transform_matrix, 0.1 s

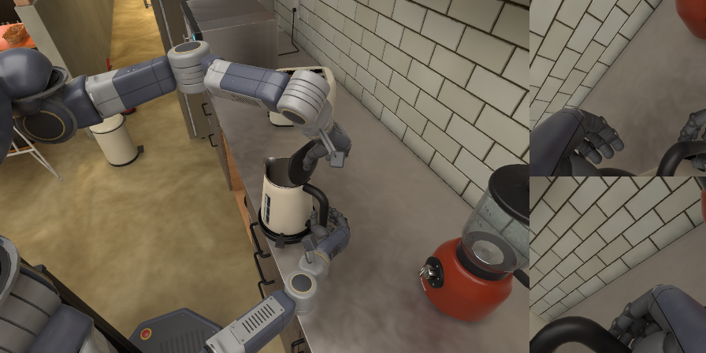R 614 -5 135, 18 96 -19, 98 -19 -1, 24, tips 15 22 124, 21 60 126, 4 61 126, -13 65 121, -27 57 109. L 599 21 296, -17 30 -94, -98 -9 15, 49, tips 15 -15 124, 21 -79 125, 4 -79 125, -12 -80 122, -28 -82 109. Camera 337 -421 769, 20 67 -71, 94 -33 -5
right matrix: 0.042 0.983 0.181 0.614 0.189 -0.185 0.964 -0.005 0.981 -0.007 -0.194 0.135; gripper: 0.024; thumb: 0.015 0.022 0.124; index: 0.021 0.060 0.126; middle: 0.004 0.061 0.126; ring: -0.013 0.065 0.121; little: -0.027 0.057 0.109
left matrix: 0.042 -0.984 -0.171 0.599 -0.951 -0.092 0.296 0.021 -0.307 0.150 -0.940 0.296; gripper: 0.049; thumb: 0.015 -0.015 0.124; index: 0.021 -0.079 0.125; middle: 0.004 -0.079 0.125; ring: -0.012 -0.080 0.122; little: -0.028 -0.082 0.109

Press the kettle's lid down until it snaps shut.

right matrix: 0.042 0.983 0.179 0.613 0.189 -0.184 0.964 -0.005 0.981 -0.007 -0.194 0.135; gripper: 0.000; thumb: 0.019 0.060 0.109; index: 0.020 0.041 0.117; middle: 0.004 0.053 0.121; ring: -0.013 0.061 0.120; little: -0.028 0.058 0.109
left index: 0.021 -0.080 0.125; little: -0.027 -0.082 0.109
